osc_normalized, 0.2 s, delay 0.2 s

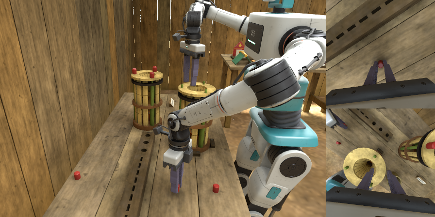R 376 -48 295, 0 0 -100, 51 -86 0, 50. L 414 325 28, 0 0 -100, -39 -92 0, 21. Base. Camera 418 957 608, 7 -91 -41, -100 -8 2

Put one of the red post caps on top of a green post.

[-0.003, -0.231, 0.075, 0.000, 0.000, 0.000, 0.22, -0.028, -0.078, 0.284, 0.000, 0.000, 0.000, 0.81, 0.000, 0.000, 0.000]
